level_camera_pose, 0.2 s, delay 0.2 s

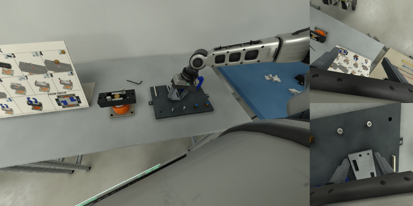R 112 421 349, -26 96 -5, -95 -26 -16, 64. L -472 -37 36, 0 100 0, -92 0 -39, 110. Base. Head -23 54. Camera 457, 0 81 58, 100 0 0
R528605337474596495405474484064 L382491259500600500408500461110 B500500500 E500500

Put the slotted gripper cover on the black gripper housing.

R528606337474596495405473484017 E501499
